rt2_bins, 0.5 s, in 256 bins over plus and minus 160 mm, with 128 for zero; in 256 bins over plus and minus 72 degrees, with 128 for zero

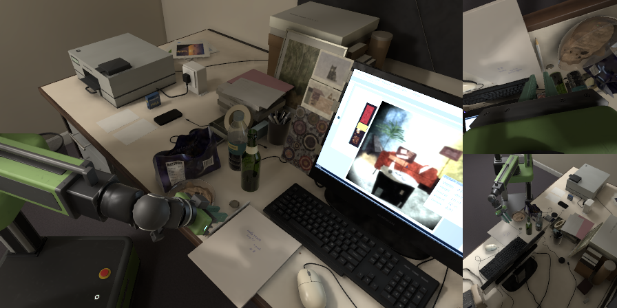R 707 -62 84, 48 52 -70, -70 72 5, 19. Camera 751 -583 766, -1 75 -66, 100 1 -1

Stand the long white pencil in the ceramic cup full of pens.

0 128 128 102 129 127 128 210
